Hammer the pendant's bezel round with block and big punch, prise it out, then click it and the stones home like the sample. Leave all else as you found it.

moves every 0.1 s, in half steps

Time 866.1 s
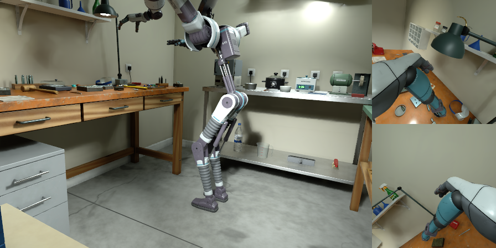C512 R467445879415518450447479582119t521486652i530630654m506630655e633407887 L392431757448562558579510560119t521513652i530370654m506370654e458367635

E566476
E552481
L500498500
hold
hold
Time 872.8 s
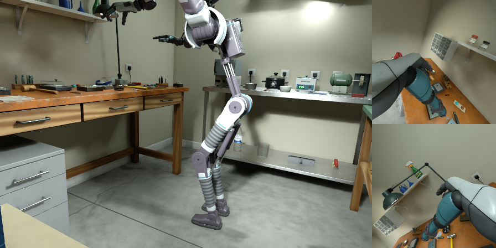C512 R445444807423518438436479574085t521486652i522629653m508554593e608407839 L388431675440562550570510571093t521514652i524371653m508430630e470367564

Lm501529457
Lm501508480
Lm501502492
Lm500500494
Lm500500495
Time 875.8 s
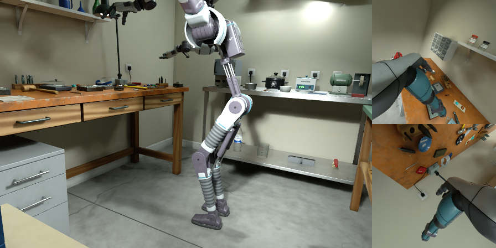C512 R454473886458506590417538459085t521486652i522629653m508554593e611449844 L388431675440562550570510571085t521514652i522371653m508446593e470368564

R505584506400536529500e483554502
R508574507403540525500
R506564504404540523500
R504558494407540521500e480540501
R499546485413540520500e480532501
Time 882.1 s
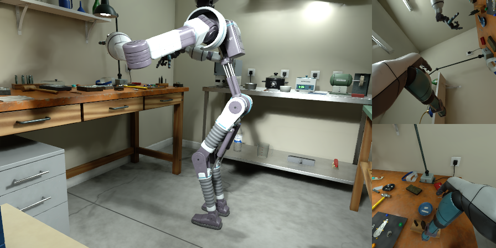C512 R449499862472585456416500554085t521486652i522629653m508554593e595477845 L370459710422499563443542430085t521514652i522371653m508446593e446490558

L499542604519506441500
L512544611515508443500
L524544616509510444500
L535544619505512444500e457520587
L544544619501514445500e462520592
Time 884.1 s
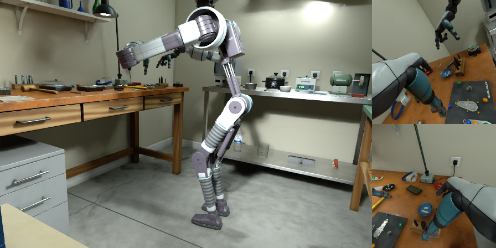C512 R448499862472585456416500554085t521486652i522629653m508554593e595477845 L418507801496594533506533406085t521514652i522371653m508446593e415488648

L534516514476506497500
L533514512479506498500
L529510508481506498500
L526508507481506498500
L522508504484504499500
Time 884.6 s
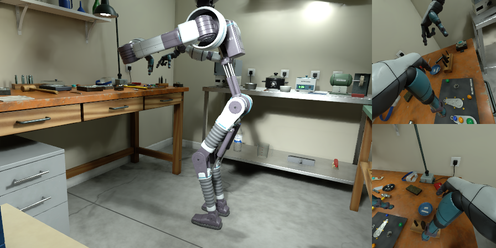C512 R448499862472585456416500554085t521486652i522629653m508554593e595477845 L427511803499599513501513401085t521514652i522371653m508446593e415481660

L518506504488502499500
L514504502490502498500
L512502501493502499500
L507502501496502500500
hold
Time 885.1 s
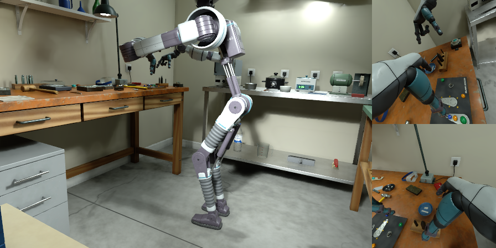C512 R449499862472585456416500554085t521486652i522629653m508554593e595477845 L431512804500600505499505400085t521514652i522371653m508446593e416479664

hold
hold
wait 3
R500510500t500501500i500491502 L500512500t500499500i500508502
R500520500t500505501i500488502 L500528500498500501500t500496501i500512502e502506499
R498534496t500508501i500487501 L500550500t500493501i500513501e505516497
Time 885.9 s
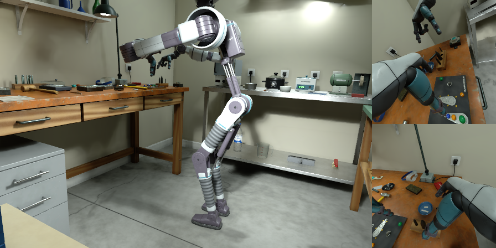C512 R448501862472585456416500554077t522490653i522619654m508554593e595478844 L431516804500600504499504400077t522511652i522381654m508446593e416480664

R497542495t500509501i500489500 L500560500t500490501i500511500e508528494
R495552489t500510500i500490500 L500568500t500489500i500510500e510534493
R491554487t500510500i500490500 L500562500t500489500i500510499
R491546487t500510500i500490500 L500540500t500490500i500511493
R491536487t500510500i500489500 L501526497t499490500i501510488
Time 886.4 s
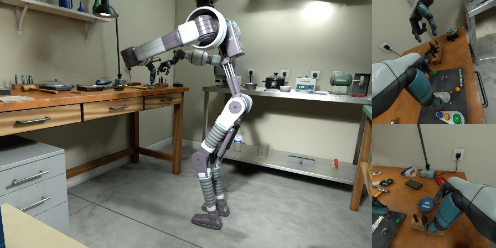C512 R447514859472585456416500554052t522506653i522602654m508554593e595483843 L431531804500600504499504400051t522494653i522400650m508446593e418487663

R494522488t500511500i500494500 L499510498t500491497i503509484
R496514493t500511500i500495500 L500504500t501490491i503508488
R499506498t500511500i500497500 Lt503489484i502509494
Rt500510500i501488499m500500499 Lt502491483i500504498
Rt500499500i499500500m500500501 Lt501491489i500503499
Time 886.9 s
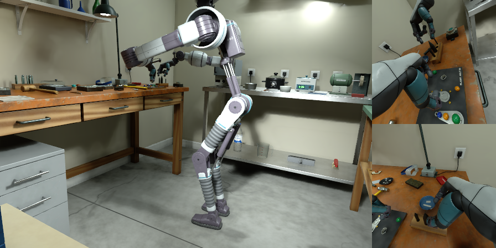C512 R446517858472585456416500554030t522522653i522590654m508554592e595485842 L431532804500600504499504400027t524477635i525412635m508446593e418488663

R500500500t500499500i499502500m500500501 Lt500491496i500503500
Rt500501500 Lt500495502i501507498m500500498
Lt500504500i500501500m500499500
Rt500502500 Lt500502499m500500501
Lt500498498m500500501
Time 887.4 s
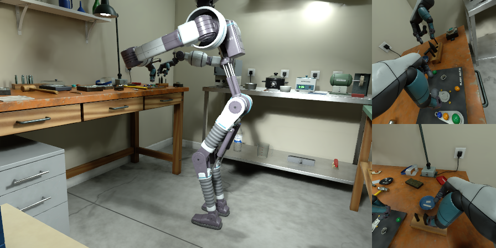C512 R446517858472585456416500554032t522522653i521594654m508554593e594485842 L431532804500600504499504400023t524473634i525415635m508446593e418488663

Lt500497499
Lt500498500i500502500
Lt501489497i502512496m500500497
R506498499 L507504505500502500500t500498500i500501500m500500499
R513498495 L515510512500504500500i500496501m500500501
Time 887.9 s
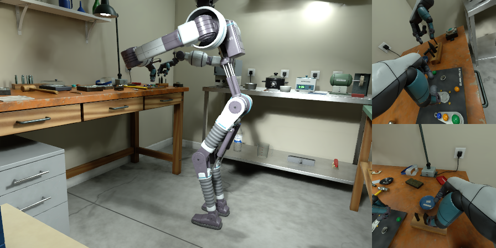C512 R447517858472585456416500554032t522522653i521594654m508554593e595484842 L432533804500600504498504400013t525466632i526419634m508446592e419488663

R522496495 L524518521500504500500i499493502
R526492493 L529520526500506500500
R524492494 L527518522500506500500
R516496496 L519512515
R508498498 L509508509502502499500
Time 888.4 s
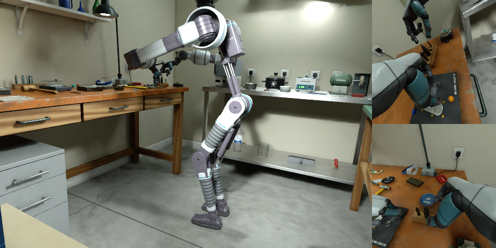C512 R452516856472585456416500554032t522522653i521594654m508554593e602478843 L438537810500600504494504400018t524469633i526415635m508446593e421491669

L501502502
hold
hold
hold
L500502500
L500504500
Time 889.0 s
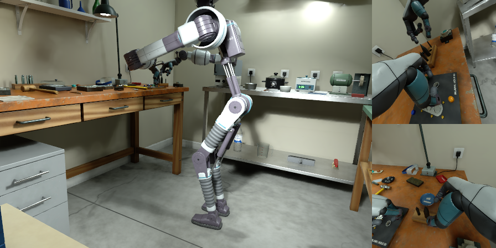C512 R452516856472585456416500554032t522522653i521594654m508554593e602478843 L438537810501600505493505400018t524469633i526415635m508446593e422491669

L500508500
L498510501
L498512501
L500510500
L500510500498498501500
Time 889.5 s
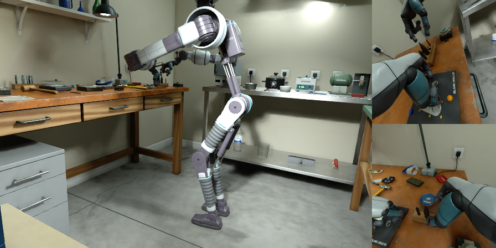C512 R452516856472585456416500554032t522522653i521594654m508554593e602478843 L438540810500600505494505400018t524469633i526415635m508446593e422493669

L500510500
L501508502500500500500
L500508500
L500506500
L500506500
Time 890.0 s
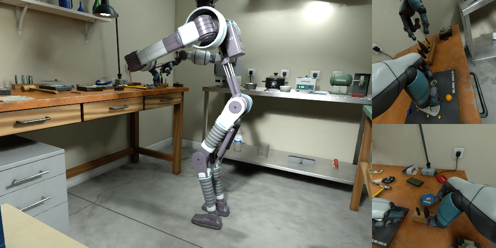C512 R452515856472585456416500554032t522522653i521594654m508554593e602478843 L438542810500600504494504400018t524469633i526415635m508446593e423494669

L500506500e497496499
L500500500
Le502506499
hold
hold
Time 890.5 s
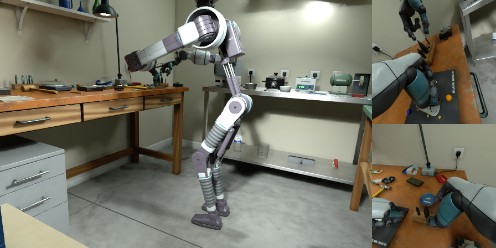C512 R452516856472585456416500554032t522522653i521594654m508554593e602478843 L438542810500600504494504400018t524469633i526415635m508446593e423494669

hold
hold
R498508496t500501500 L501498497
R495516491t500504500i501496500 L502494495t500499500i500501500
R492526484t500505500 L502494495t500495500i500505500
R491532482i500496500 L501494497
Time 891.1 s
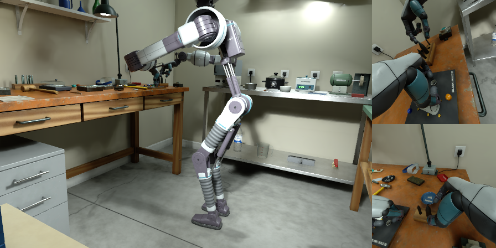C512 R451520854472585456416500554027t522526653i522591654m508554593e601480842 L438541809500600504494504400014t524466633i526418635m508446593e422493669

R491532482t499500500i499500500 Li501505500
R492528484t500506499i500494499m500500498 L500498500i501505500
R493524486t500501500i500500501m500500499 Lt500499500i501505500
R495518489t500502500i500499500 Lt500498500i500505500
R496510493t501511498i502489498m500500498 Lt500497500i500505500
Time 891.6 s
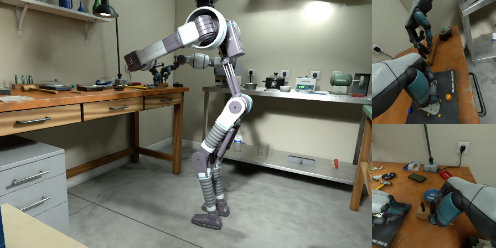C512 R449526850472585456416500554022t522529653i522589654m509554592e600484841 L438541809500600504494504400006t524462633i527425635m508446593e422493669

R498506496t500499500i500499500m500500501 Lt500497500i500505500
Lt500499500i500500501
Lt501498498i501503498m500500499
Rt500500501i500499500 Lm500500497
Rt500504500i500495500 Lt500496499i500504498
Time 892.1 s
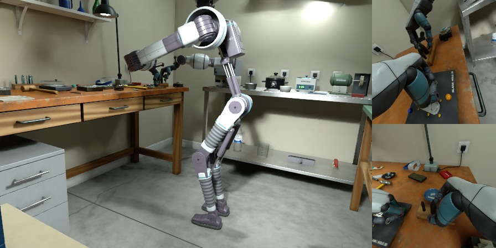C512 R449527850472585456416500554021t521529653i522587655m509554593e600485841 L438540809500600504494504400004t525461632i527427635m508446591e422493669

Rt500505500 Li500504499m500500497
Rt500505500i501495500 Lt500495499m500500497
Rt500504500i501495500 Li501505498
Rt500504500i501495500 Lt501494498i501506498m500500498
Rt500504500i499500500
